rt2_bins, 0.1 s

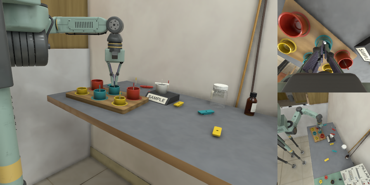R 625 22 73, 0 0 -100, 64 -76 0, 2. Base. Camera -43 -545 273, 81 52 -27, 55 -83 6

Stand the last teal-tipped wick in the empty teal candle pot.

0 128 128 127 128 128 128 220 128 128 128
